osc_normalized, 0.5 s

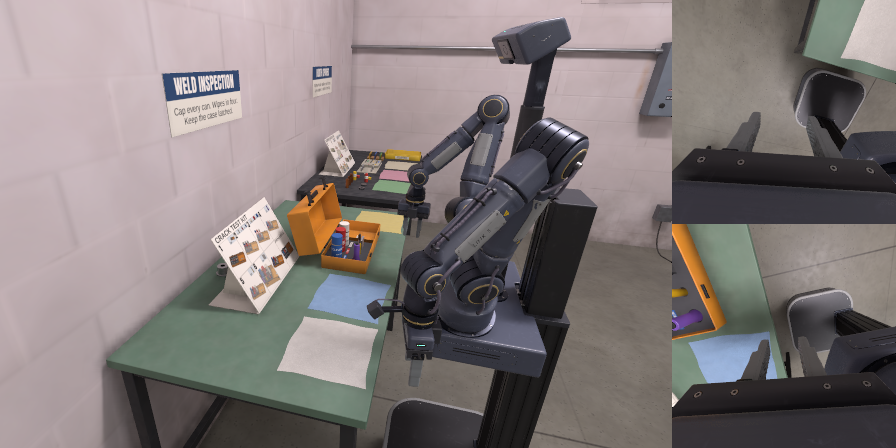R 229 -286 211, 0 0 -100, -99 12 0, 36. L 176 411 223, 0 0 -100, 18 -98 0, 60. Base. Camera 189 1030 804, 22 -89 -40, -97 -25 2

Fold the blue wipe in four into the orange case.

[0.184, 0.159, -0.179, 0.002, -0.001, 0.053, 0.34, 0.206, -0.481, -0.088, 0.007, 0.000, -0.512, -0.03, 0.000, 0.000, 0.000]
